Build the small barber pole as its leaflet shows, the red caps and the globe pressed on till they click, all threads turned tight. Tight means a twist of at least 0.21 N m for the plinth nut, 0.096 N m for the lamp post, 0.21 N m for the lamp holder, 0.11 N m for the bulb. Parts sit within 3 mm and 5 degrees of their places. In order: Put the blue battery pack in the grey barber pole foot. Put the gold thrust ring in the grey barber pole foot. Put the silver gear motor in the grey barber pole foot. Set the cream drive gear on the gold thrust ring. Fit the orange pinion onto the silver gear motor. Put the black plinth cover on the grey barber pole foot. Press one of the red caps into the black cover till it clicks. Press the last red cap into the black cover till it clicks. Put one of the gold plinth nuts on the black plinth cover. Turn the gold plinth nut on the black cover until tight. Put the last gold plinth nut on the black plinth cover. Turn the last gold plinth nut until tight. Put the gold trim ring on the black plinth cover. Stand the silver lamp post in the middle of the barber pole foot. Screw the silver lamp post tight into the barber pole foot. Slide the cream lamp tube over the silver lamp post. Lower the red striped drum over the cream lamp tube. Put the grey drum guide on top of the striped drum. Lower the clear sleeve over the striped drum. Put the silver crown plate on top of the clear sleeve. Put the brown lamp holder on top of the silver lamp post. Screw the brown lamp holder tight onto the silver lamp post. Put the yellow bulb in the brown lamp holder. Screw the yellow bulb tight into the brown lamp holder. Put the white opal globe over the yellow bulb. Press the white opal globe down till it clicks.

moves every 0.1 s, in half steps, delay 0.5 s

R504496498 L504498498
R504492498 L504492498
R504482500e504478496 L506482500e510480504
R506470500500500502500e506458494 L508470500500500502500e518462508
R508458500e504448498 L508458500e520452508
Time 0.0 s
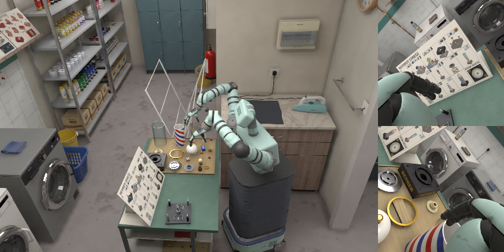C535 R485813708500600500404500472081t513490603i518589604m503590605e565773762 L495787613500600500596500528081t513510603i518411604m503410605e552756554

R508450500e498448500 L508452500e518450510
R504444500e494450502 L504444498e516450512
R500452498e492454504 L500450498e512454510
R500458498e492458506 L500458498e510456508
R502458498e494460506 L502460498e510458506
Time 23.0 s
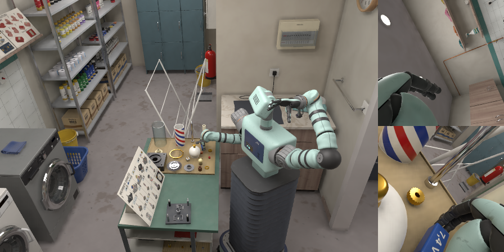C535 R504862696500600501482499598043t513511604i520566605m506566605e581832676 L584679517449521416581544462081t513510603i518411604m503410605e629711480

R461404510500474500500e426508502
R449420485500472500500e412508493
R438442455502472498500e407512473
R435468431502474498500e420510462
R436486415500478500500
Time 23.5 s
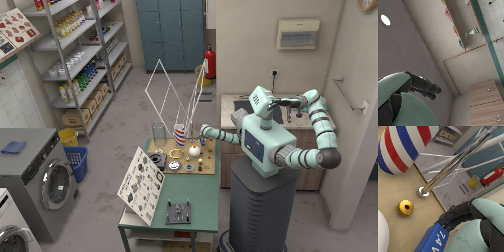C535 R502850697500600500479500598043t513511604i520566605m506566605e576835673 L584679517449521416581544462081t513510603i518411604m503410605e629711480

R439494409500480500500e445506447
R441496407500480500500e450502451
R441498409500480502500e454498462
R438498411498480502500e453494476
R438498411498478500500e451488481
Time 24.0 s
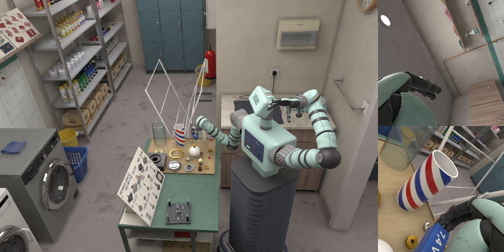C535 R488832689500600500455500589042t513511604i520566605m506566605e554837668 L584679518449521416581544462081t513510603i518411604m503410605e629711480

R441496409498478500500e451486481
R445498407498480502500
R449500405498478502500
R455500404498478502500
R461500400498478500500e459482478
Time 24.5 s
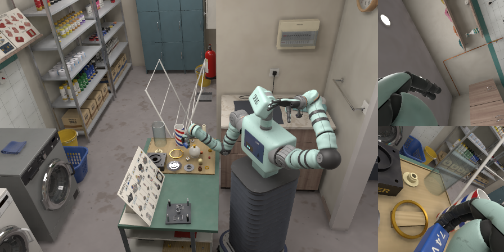C535 R471832664500600501439499579042t513511604i520566605m506566605e540837656 L584679517449521416581544462081t513510603i518411604m503410605e629711480

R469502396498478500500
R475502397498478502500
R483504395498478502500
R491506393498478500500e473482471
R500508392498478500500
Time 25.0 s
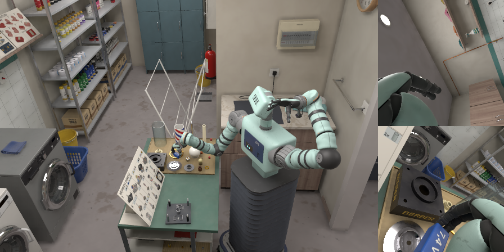C535 R456832638500600501424500565042t513511604i520566605m506566605e527833649 L583679517449521416581544462081t513510603i518411604m503410605e629711480

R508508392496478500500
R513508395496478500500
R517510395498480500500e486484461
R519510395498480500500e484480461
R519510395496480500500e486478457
